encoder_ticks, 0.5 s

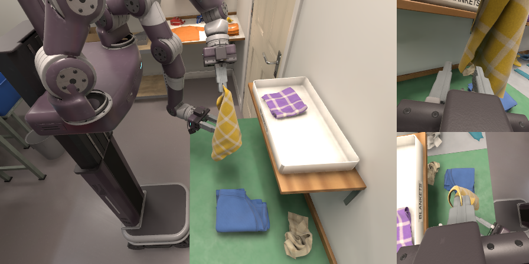R joints -36 32 23 85 144 -67 -37, 427 -74 1247, 5 -63 -78, -100 -9 0, 2. L joints -26 71 75 43 -9 -98 -2, 421 -29 1028, 81 -58 -3, -58 -81 -1, 36. Torso joints 985. Base. Camera 371 -630 1653, -4 68 -73, 100 -2 -7
1641,2409,2313,3013,3688,1283,1630,2,1749,2858,2903,2539,1941,932,2025,36,985,0,0,2048

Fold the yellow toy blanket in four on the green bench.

1641,2410,2313,3013,3688,1282,1630,0,1749,2858,2903,2539,1942,933,2026,36,985,0,0,2048
